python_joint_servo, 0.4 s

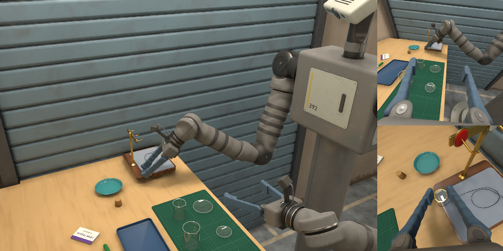R joints 17 -7 15 108 136 95 -27, 615 -368 848, 63 -27 -73, -38 -93 2, 36. L joints 21 36 -21 107 -94 77 -87, 480 68 980, 6 -97 -22, -100 -4 -7, 124. Camera 1010 657 1581, -45 -78 -44, -87 50 0
right.servo_j([0.301, -0.115, 0.264, 1.884, 2.373, 1.661, -0.475])
right.gripper.move(0.036)
left.servo_j([0.359, 0.624, -0.372, 1.863, -1.637, 1.352, -1.521])
left.gripper.move(0.124)

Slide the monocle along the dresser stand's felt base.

right.servo_j([0.303, -0.107, 0.266, 1.897, 2.372, 1.683, -0.488])
right.gripper.move(0.033)
